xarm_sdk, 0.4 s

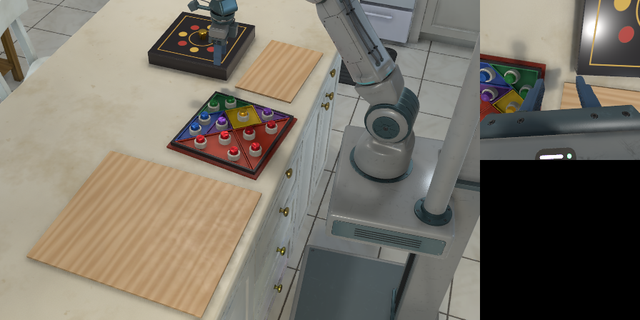R 565 -223 117, 8 0 -100, 3 -100 0, 50. Base. Camera 142 1175 1096, 18 -70 -69, -97 -25 0
arm.set_servo_cartesian([565.2, -223.0, 117.4, -179.9, -4.4, 1.6])
arm.set_gripper_position(386)
base.move(0.0, 0.0, 0.0)

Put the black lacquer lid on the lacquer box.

arm.set_servo_cartesian([620.6, -313.3, 118.5, -179.6, -8.4, -15.8])
